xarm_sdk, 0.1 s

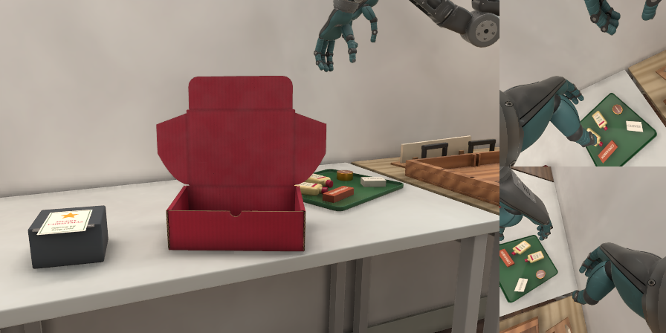R 357 -60 1211, -24 -9 -97, 91 33 -26, 40, tips 15 19 124, 21 74 125, 4 75 125, -12 75 122. L 333 116 1148, -23 8 -97, -93 28 25, 76, tips 15 -2 124, 21 -92 125, 4 -93 126, -12 -93 121. Base. Camera -302 1226 1145, 64 -74 -22, -76 -66 -1
right.set_servo_cartesian([357.3, -60.2, 1211.2, -165.1, 0.0, 110.1])
right.set_gripper_position(355)
right.move_thumb(15.3, 19.4, 123.9)
right.move_index(21.0, 74.3, 124.9)
right.move_middle(4.1, 74.6, 124.9)
right.move_ring(-12.5, 75.2, 121.8)
left.set_servo_cartesian([332.8, 116.1, 1148.2, 165.7, 0.6, -106.9])
left.set_gripper_position(672)
left.move_thumb(14.8, -1.5, 124.2)
left.move_index(20.6, -92.2, 125.1)
left.move_middle(3.8, -92.7, 125.6)
left.move_ring(-12.3, -93.1, 121.3)
base.move(0.0, 0.0, 0.0)

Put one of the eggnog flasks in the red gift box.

right.set_servo_cartesian([357.2, -60.2, 1211.2, -165.1, 0.0, 110.1])
right.set_gripper_position(356)
right.move_thumb(14.5, 18.4, 123.9)
right.move_index(20.9, 74.5, 125.0)
right.move_middle(4.0, 74.9, 124.9)
right.move_ring(-12.5, 75.0, 121.8)
left.set_servo_cartesian([334.5, 127.6, 1127.2, 166.6, 1.8, -95.9])
left.move_thumb(14.9, -1.6, 124.3)
left.move_index(20.5, -92.3, 125.1)
left.move_middle(3.8, -92.8, 125.6)
left.move_ring(-12.5, -92.9, 121.7)
base.move(0.1, -0.1, 0.0)
